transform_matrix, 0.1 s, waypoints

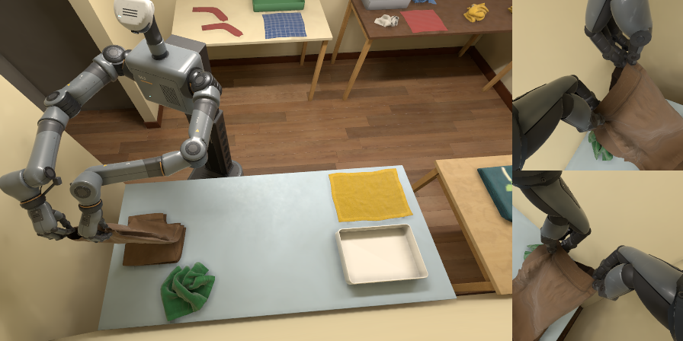R 762 -27 449, -3 10 -99, 78 62 4, 0, tips 16 46 120, 24 54 124, 6 54 124, -13 50 121. L 725 82 430, -4 10 -99, -100 -5 4, 1, tips 14 -35 124, 24 -51 125, 6 -54 127, -13 -48 121. Base. Camera 720 690 1329, -43 -18 -88, -37 93 0
right matrix: -0.621 0.783 -0.030 0.762 0.777 0.621 0.101 -0.027 0.097 0.039 -0.994 0.449; gripper: 0.000; thumb: 0.016 0.046 0.120; index: 0.024 0.054 0.124; middle: 0.006 0.054 0.124; ring: -0.013 0.050 0.121
left matrix: 0.045 -0.998 -0.041 0.725 -0.994 -0.048 0.100 0.082 -0.102 0.036 -0.994 0.430; gripper: 0.001; thumb: 0.014 -0.035 0.124; index: 0.024 -0.051 0.125; middle: 0.006 -0.054 0.127; ring: -0.013 -0.048 0.121
base: 0.000 0.000 0.000

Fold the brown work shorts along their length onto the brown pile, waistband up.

right matrix: -0.624 0.781 -0.036 0.758 0.775 0.624 0.102 -0.010 0.102 0.036 -0.994 0.450; thumb: 0.021 0.068 0.109; index: 0.022 0.037 0.116; middle: 0.006 0.048 0.120; ring: -0.013 0.051 0.121
left matrix: 0.092 -0.995 -0.047 0.716 -0.990 -0.096 0.098 0.098 -0.102 0.038 -0.994 0.432; gripper: 0.000; thumb: 0.021 -0.071 0.107; index: 0.022 -0.029 0.114; middle: 0.006 -0.040 0.119
